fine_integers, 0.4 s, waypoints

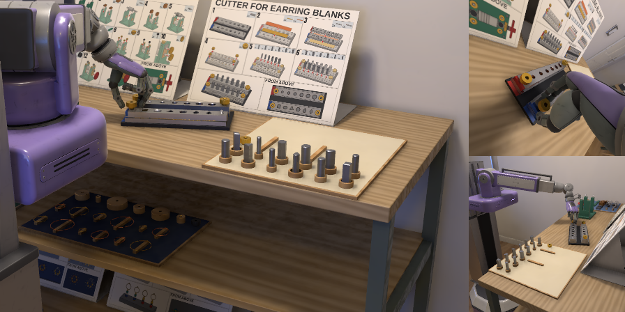R 624 180 56, -4 -3 -100, 70 -72 -1, 31, tips 15 24 122, 23 70 123, 6 71 123, -8 30 71, -18 31 64. Base. Camera -864 -854 626, 83 42 -37, 45 -89 1
62446,18023,5613,28936,11798,-832,3145,1498,2392,12166,2330,7001,12318,620,7073,12305,-819,2966,7119,-1781,3060,6382,0,0,0

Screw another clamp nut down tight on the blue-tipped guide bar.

62399,17947,5642,21113,22894,-569,3122,1503,2514,12170,2409,7028,12309,644,7047,12311,-914,3132,7641,-1768,3147,6695,16,20,5
